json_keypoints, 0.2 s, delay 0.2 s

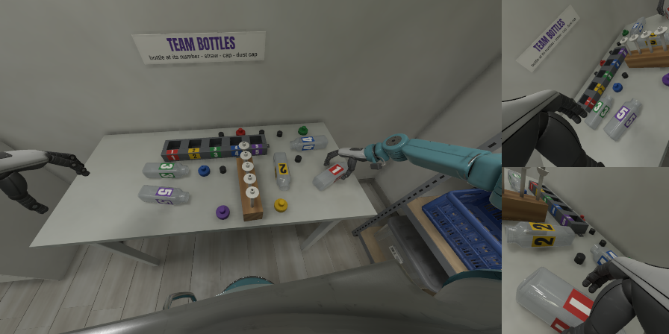R 487 -441 59, -9 23 -97, 92 40 0, 72, tips 15 4 124, 21 91 125, 4 90 125. L 397 373 293, 0 0 -100, -90 43 0, 85, tips 15 3 124, 21 -97 125, 4 -97 125. Base. Camera 128 -13 621, 61 -11 -78, -18 -98 0
{"right": {"points": [498.1, -467.8, 175.0, 444.7, -458.9, 58.5, 528.9, -422.4, 58.8], "thumb": [15.2, 3.6, 124.1], "index": [21.1, 90.7, 125.5], "middle": [4.2, 90.2, 125.3]}, "left": {"points": [397.2, 373.3, 412.8, 350.1, 395.5, 292.6, 444.6, 350.4, 292.9], "thumb": [15.2, 3.1, 124.4], "index": [21.0, -96.7, 125.5], "middle": [4.2, -96.5, 125.3]}, "base": [0.0, 0.0, 0.000]}

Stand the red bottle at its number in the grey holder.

{"right": {"points": [497.4, -467.2, 151.1, 450.8, -455.5, 34.6, 521.5, -424.9, 34.9], "thumb": [15.2, 11.9, 124.2], "index": [21.1, 82.9, 125.5], "middle": [4.2, 82.3, 125.4]}, "left": {"points": [397.1, 373.3, 412.8, 350.1, 395.4, 292.7, 444.4, 350.5, 293.0], "thumb": [15.5, 2.8, 124.8], "index": [21.0, -96.8, 125.5], "middle": [4.2, -97.1, 125.2]}}
